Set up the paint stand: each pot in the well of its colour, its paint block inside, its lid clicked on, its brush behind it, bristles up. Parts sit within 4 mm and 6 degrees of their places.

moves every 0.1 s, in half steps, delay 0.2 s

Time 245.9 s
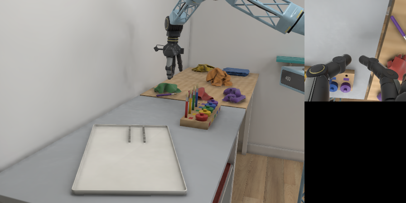C515 R529584720500600500528500596016t500479675i530625657m500519678r470625657e566466621

R497500497 B500500495
R495500495500498500500 B500500494
R494500492 B500500494
R490500489500498500500 B500500493
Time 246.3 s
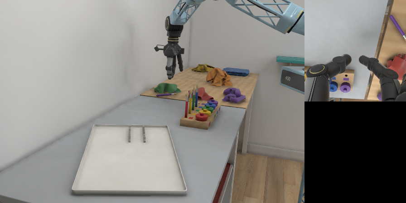C515 R530584721500600500529500596016t500479675i530625657m500519678r470625657e566466621

R487500484500498500500 B500500492
R487500484500496500500 B500500491
R486500482 B500500490
R484500481500496500500 B500500489
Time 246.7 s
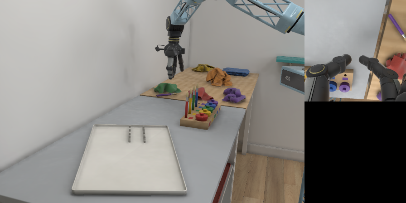C515 R531584722500600500529500596016t500479675i530625657m500519678r470625657e566466622

R480500480 B501500489
R479498478498496500500 B501500488
R476498473498496500500 B500500486
R479500476500496500500 B500500485
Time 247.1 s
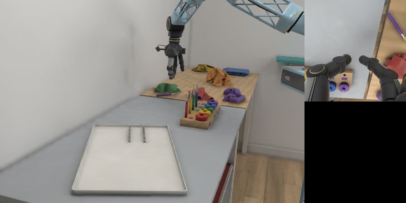C515 R531584723500600500530500595016t500479675i530625657m500519678r470625657e567466623

R476500473500494500500 B500500486
R471500468500494500500 B500500485
R471498468500494500500 B500500484
R473498468500494500500e489500472 B500500483
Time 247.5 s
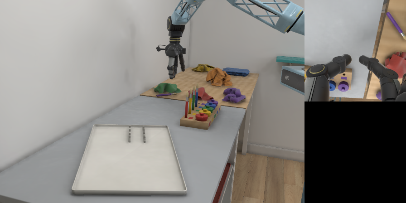C515 R532584723500600500530500595016t500479675i530625657m500519678r470625657e567465625

R470500465500494500500 B500500482
R468502463500494500500 B500500481
R466498462500492500500 B500500481
R464498462500492500500 B500500480
